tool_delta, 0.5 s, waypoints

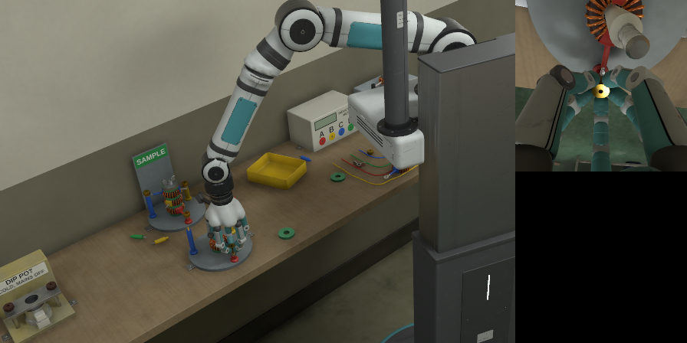R -213 1016 1331, 0 100 0, 99 0 -15, 17, tips 0 -16 147, 15 -5 146, 9 14 147, -10 14 147, -17 -5 146. Base. Camera 1078, -7 51 86, 99 14 0

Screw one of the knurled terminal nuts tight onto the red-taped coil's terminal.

R500500508500500500485t500506497i493502496m495493496r506494495l507502497 B500500500
